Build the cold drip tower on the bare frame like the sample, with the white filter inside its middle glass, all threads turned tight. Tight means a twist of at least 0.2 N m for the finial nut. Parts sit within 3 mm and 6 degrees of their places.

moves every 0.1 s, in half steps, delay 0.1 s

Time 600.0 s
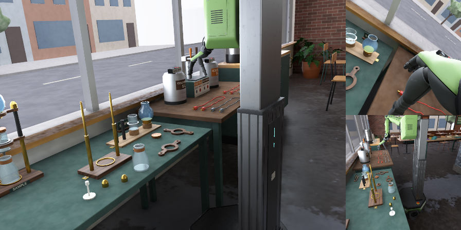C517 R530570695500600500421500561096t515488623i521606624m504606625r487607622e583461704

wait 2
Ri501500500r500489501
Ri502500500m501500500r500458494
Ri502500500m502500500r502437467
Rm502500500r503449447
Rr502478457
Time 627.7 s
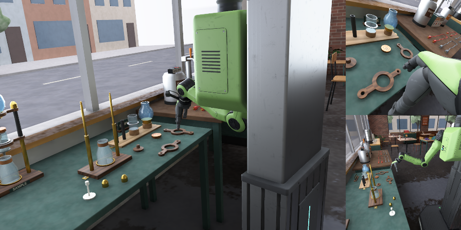C517 R504614594482598498506503600096t515488623i523604625m506606626r490540566e564590521

B500500431
B500500427
B500500423
B500500420
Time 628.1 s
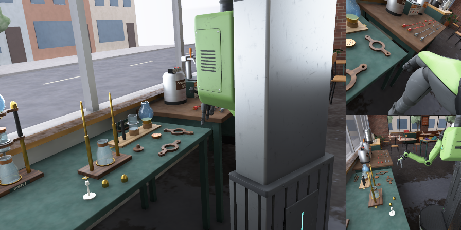C517 R538614599482598502528504596096t515488623i523604625m506606626r490540566e582590514

R501500499 B500500419
B500500418
B500500417
B500500418
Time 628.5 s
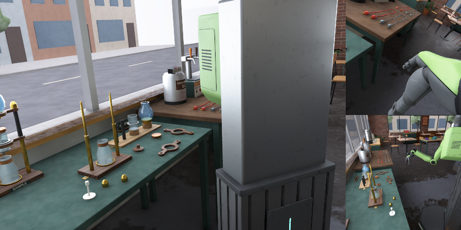C517 R579614595483598506551504586096t515488623i523604625m506606626r490540566e600590502

B500500420
B500500422
B500500425
B500500429
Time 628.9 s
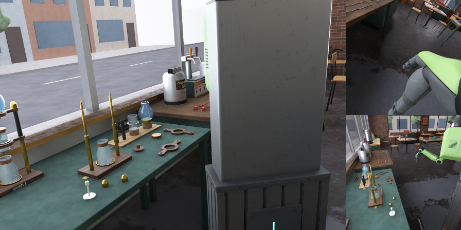C517 R611614584484598510568504573096t515488623i523604625m506606626r490540566e611590491

B500500433
B500500438
R499500501 B500500445
B500500452
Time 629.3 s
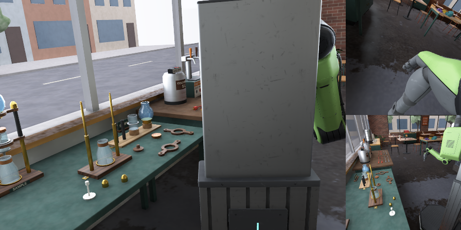C517 R640614567487598513582504558096t515488623i523604625m506606626r490540566e620590476

B500500458
B500500465
B500500473
B500500481
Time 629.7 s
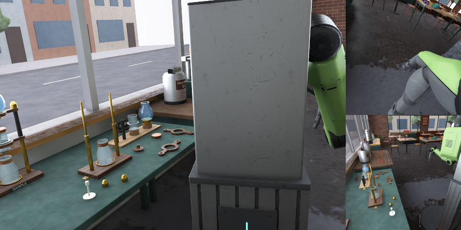C517 R656614553488598514588504547096t515488623i523604625m506606626r490540566e624590466

R499500501 B500500488
R499500501500498500500 B501500496
B509500500
R499500501 B521500501
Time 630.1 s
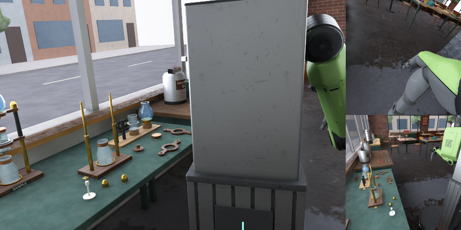C517 R661614549489598515590504543096t515488623i523604625m506606626r490540566e625590463

B534500501
R502504507 B545500501
B554500501
B559500501
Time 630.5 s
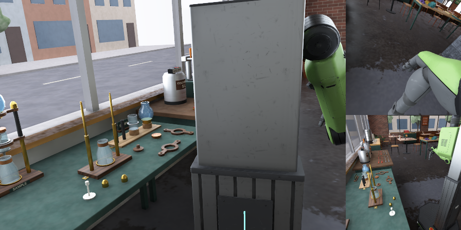C517 R664614562489598515590503544096t515488623i523604625m506606626r490540566e629590476

B562500501
B561500501
B558500501
B552500501
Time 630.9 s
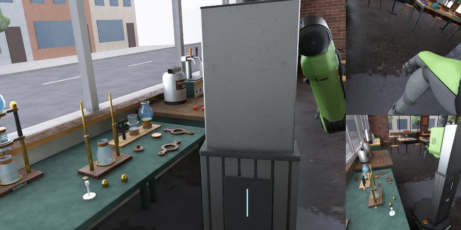C517 R673614591489598515590504544096t515488623i523604625m506606626r490540566e639590508

R500498497500500500500 B543500500
B531500500
B519500500
B507500501
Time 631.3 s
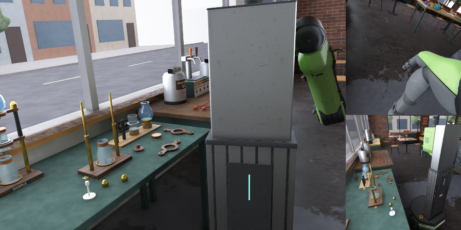C517 R678614607489598514590504544096t515488623i523604625m506606626r490540566e643590520

B500500505
B498500511
B500500519
B500500527
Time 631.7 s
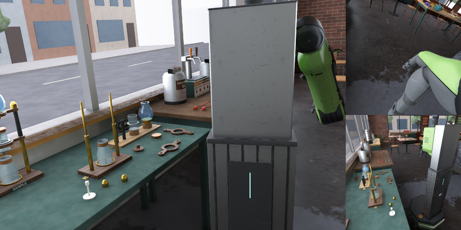C517 R676613610489598514589504546096t515488623i523604625m506606626r490540566e642590524

R499502504 B500500534
B500500540
B500500546
B500500552
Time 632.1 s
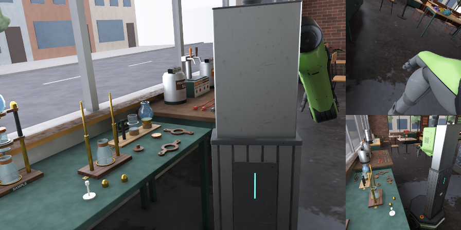C517 R664614621487598513584504554096t515488623i523604625m506606626r490540566e640590531

R499500501 B500500557
B500500562
B500500567
B500500571
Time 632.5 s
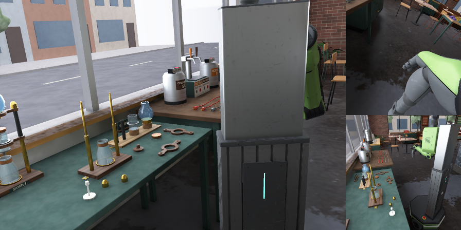C517 R641614637485598511573504568096t515488623i523604625m506606626r490540566e632590544

B500500574
B500500577
B500500580
B500500582
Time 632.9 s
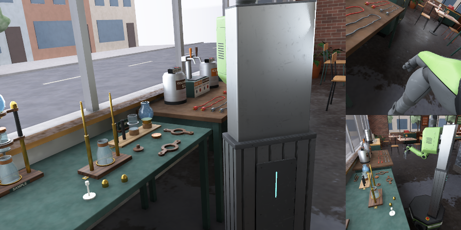C517 R608614651483598507556504583096t515488623i523604625m506606626r490540566e620590559

R497500500 B500500583
B500500583
B500500584
B500500583
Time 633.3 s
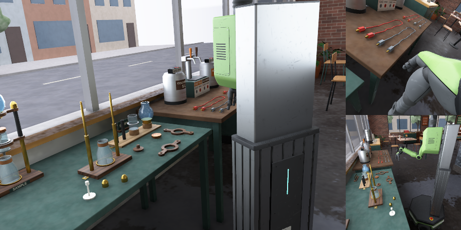C517 R562614658482598502531504595096t515488623i523604625m506606626r490540566e597590574

B500500581
B500500579
B500500576
B500500572
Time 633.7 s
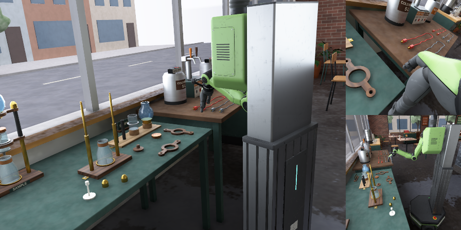C517 R523614653482598497507504600096t515488623i523604625m506606626r490540566e577590580

B500500568
R501498499 B500500564
B500500560
B500500554
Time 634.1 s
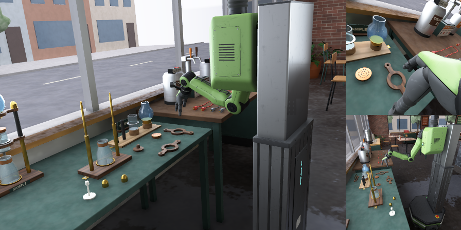C517 R495614643482598494488504599096t515488623i523604625m506606626r490540566e564590581

R500500500 B500500548
B500500541
B500500535
R500500500 B500500529
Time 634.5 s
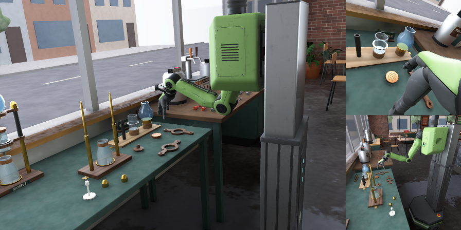C517 R474614631484598492474504596096t515488623i523604625m506606626r490540566e552590581

B500500522
B500500514
R503500500 B500500507
hold
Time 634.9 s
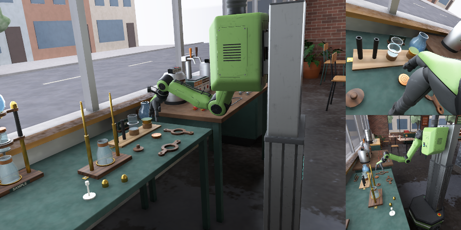C517 R464614625484598491467504594096t515488623i523604625m506606626r490540566e546590580

hold
hold
hold
R500508500e500508500
R500524500e500524500
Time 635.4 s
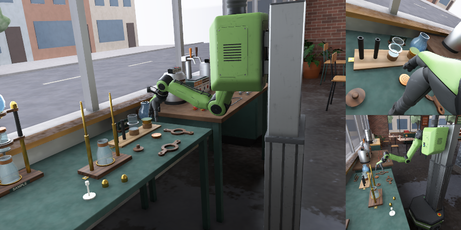C517 R464614625484598491467504594096t515488623i523604625m506606626r490540566e546590580

R500538500e500538500
R500544500e500542500
R500542500e500542500
R500530500e499536501
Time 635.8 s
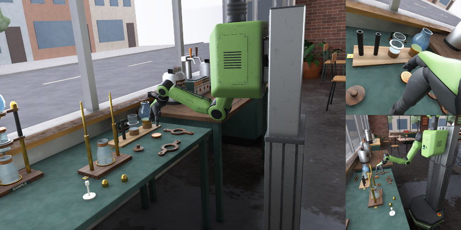C517 R464621625484598491467504594096t515488623i523604625m506606626r490540566e546597580

R499512499
hold
hold
hold
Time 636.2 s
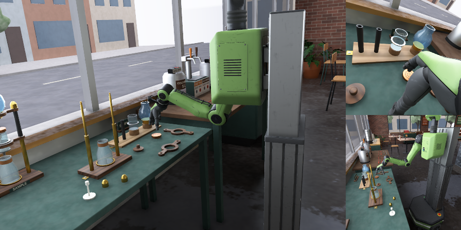C517 R464625625484598491467504594096t515488623i523604625m506606626r490540566e546601580

hold
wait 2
R506504508501502499500
R514508521501506496500
R521510533501510496500
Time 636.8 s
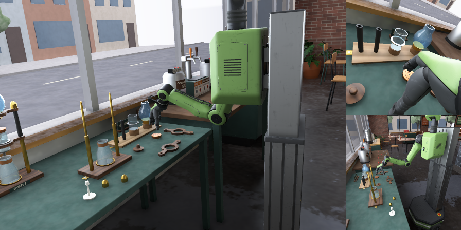C517 R465625625485598491467504594096t515488623i523604625m506606626r490540566e546601580

R528512541503512494500
R537518552504514493500
R543520563504518493500
R549522571505520491500
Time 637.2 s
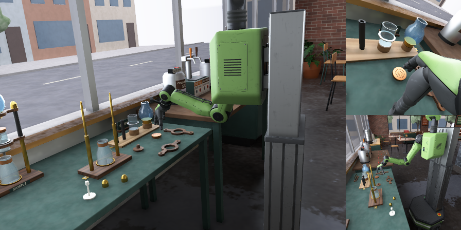C517 R471629634488599493476504597096t515488623i523604625m506606626r490540566e549599585

R555522574504522490500
R556520575504522490500
R556518575504522490500
R554518568504520493500
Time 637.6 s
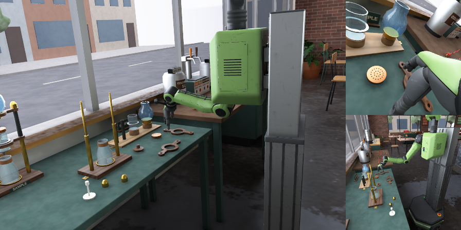C517 R482634650494600497492502600096t515488623i523604625m506606626r490540566e553595592

R550516561503518494500
R544514550503514494500
R534514536501508496500
R519516520
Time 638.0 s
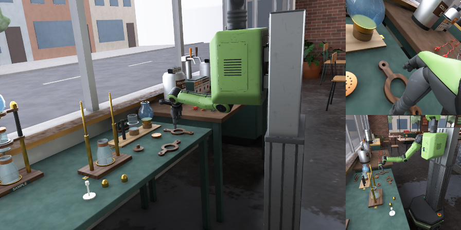C517 R493638663499600499505501600096t515488623i523604625m506606626r490540566e555591597

R507518507501498499500
R501512501
hold
hold
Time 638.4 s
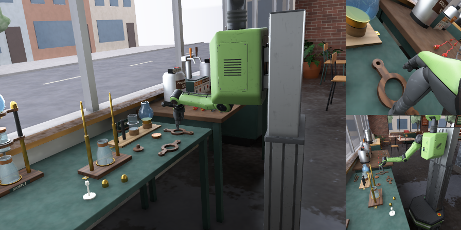C517 R496641666500600500505500600096t515488623i523604625m506606626r490540566e555591598

hold
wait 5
R499508499501496501500
R497518500501494501500
R497526500500492500500
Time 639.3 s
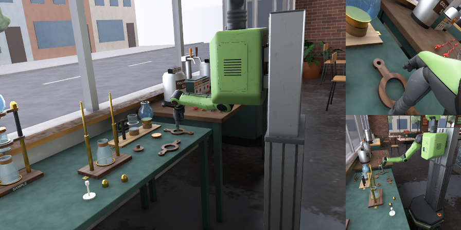C517 R496642666500600500503500600096t515488623i523604625m506606626r490540566e556591597

R496530502500490500500
R497528500500492500500
R500520500500494500500
R503510500
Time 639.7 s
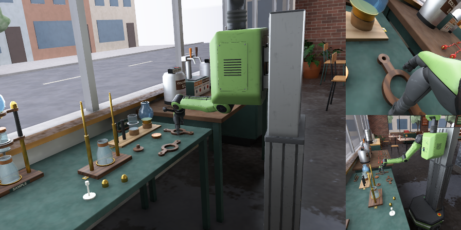C517 R495648666500600500497500600096t515488623i523604625m506606626r490540566e555592596

hold
hold
Rt500509502i500496501m500496500
Ri500495501m500495500
Rt500508501i500497500
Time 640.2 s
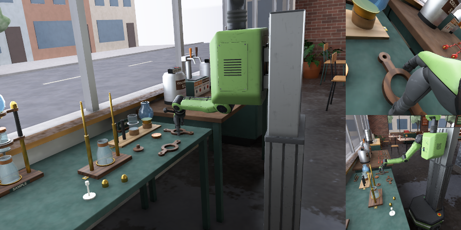C517 R495649666500600500497500600095t515492624i523600626m506604625r490540566e555593596

Rt500501500i501504499m500495500
Rt500499500i501506498m500495500
Rm500495500
Rm500495500
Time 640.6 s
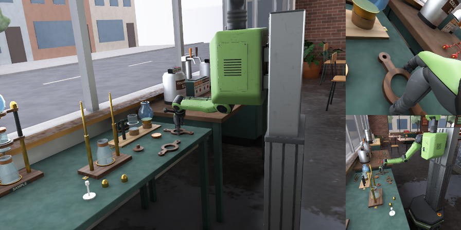C517 R495649666500600500497500600090t515494624i524600626m506599625r490540566e555593596

Ri500504499m500495500
Rm500495500
R499500499t500505501i500502499m500499500
Rt500514502i500496501m500496500r500500498
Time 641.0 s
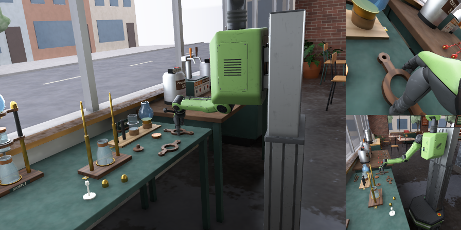C517 R495649666500600500497500600091t515493624i524603625m506594625r490540566e555593596

Rt500522502i499491502m500492499r500500497
Rt500521502i499492502m500489499
Ri500493501m500485499r500500497
Rt500518501r500500497
Ri500494501
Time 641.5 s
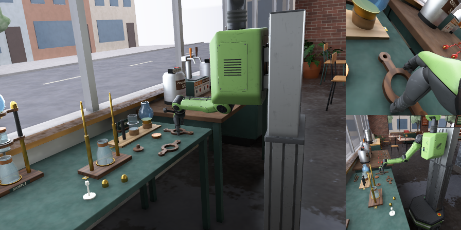C517 R495649666500600500497500600084t515498625i523598627m506596625r490540563e555593596

Rr500501497
R500496500
R500486500501504501500
R500474500501506501500t499519501r500501497
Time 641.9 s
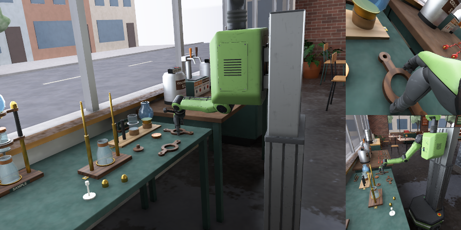C517 R495649666500600500497500600084t516498625i524597626m506596625r490541559e555592596

R499462499500508500500
R493450496499508499500
R477440484499500499500
R463436472499492499500
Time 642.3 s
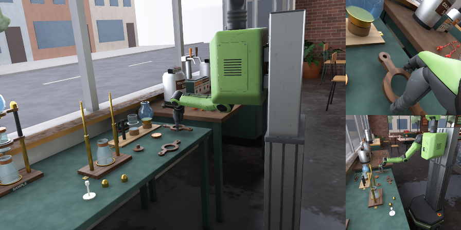C517 R494639665500600500502500600084t515498625i524597627m506596625r490542556e554591597

R450434463499484499500
R446432459499478499500
R443432456499476499500
R442434453499476499500
